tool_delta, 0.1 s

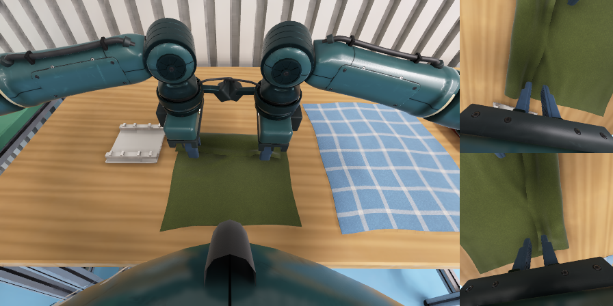R 71 336 306, 0 99 14, 4 -14 99, 20. L -73 335 312, 1 99 13, -3 13 -99, 20. Base. Head 0 49. Camera 372, 0 75 66, 100 0 0

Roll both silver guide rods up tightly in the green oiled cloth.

R500525491512500500500 L500475490489500500500
